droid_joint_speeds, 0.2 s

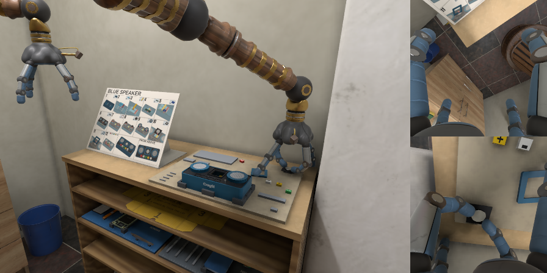R joints 0 90 122 62 74 62 79, 768 -564 19, 0 0 -100, 73 69 0, 25, tips 0 -23 163, 144 0 160, 0 22 162, -117 0 176. L joints 61 99 -91 116 -83 85 -35, 610 296 262, 0 0 -100, 0 -100 0, 195, tips 0 110 179, 110 0 179, 0 -110 179, -110 0 179. Torso joints 411. Camera -52 -509 373, 91 29 -29, 30 -95 1

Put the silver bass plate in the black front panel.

[0.00, 0.00, 0.00, -0.01, 0.00, 0.00, 0.01, 0.91, 0.000, 0.010, 0.000, 0.000, 0.000, 0.000, 0.000, -0.010, 0.000, 0.000, 0.000, 0.000, 0.00, 0.00, 0.00, -0.01, 0.00, 0.00, 0.00, 0.00, 0.000, 0.000, 0.000, 0.000, 0.000, 0.000, 0.000, 0.000, 0.000, 0.000, 0.000, 0.000, 0.000]
